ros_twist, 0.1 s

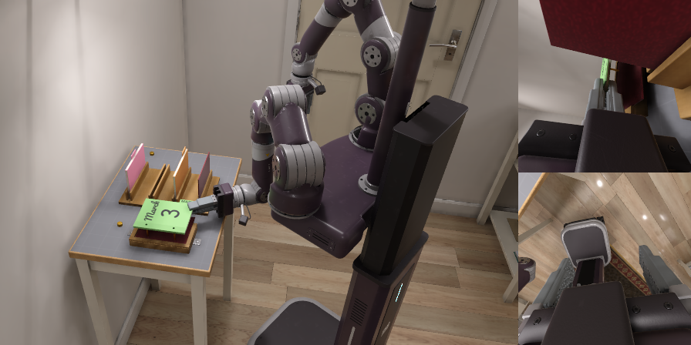R 350 -221 217, 0 0 -100, 0 -100 0, 94. L 383 232 73, 46 89 -3, 4 -6 -100, 6. Base. Camera -404 932 1018, 49 -63 -61, -76 -65 5

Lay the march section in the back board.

right_twist: {linear: {x: 0.000, y: 0.000, z: 0.000}, angular: {x: 0.00, y: 0.00, z: 0.00}}
right_gripper: {position: 0.094}
left_twist: {linear: {x: 0.000, y: 0.000, z: -0.022}, angular: {x: 0.00, y: 0.00, z: 0.00}}
left_gripper: {position: 0.000}
cmd_vel: {linear: {x: 0.000, y: 0.000}, angular: {z: 0.00}}
